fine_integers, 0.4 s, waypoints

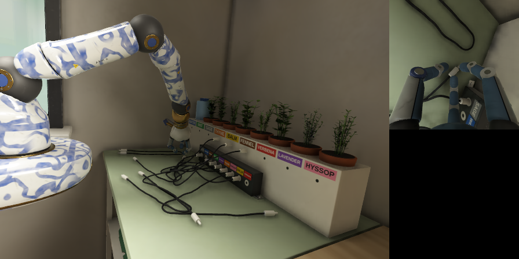R 608 249 47, 24 46 -86, 97 -10 22, 26, tips 0 -21 147, 18 11 147, -18 10 147. Base. Camera 214 -677 321, 44 88 -17, 90 -43 8
60845,24860,4721,-20750,-19870,-7531,2581,0,-2095,14669,1798,1077,14655,-1820,1009,14699,0,0,0

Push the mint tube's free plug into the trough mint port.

61085,24873,4453,-21065,-19879,-7257,2569,0,-2067,14685,1784,1078,14659,-1834,1007,14695,-11,-5,0
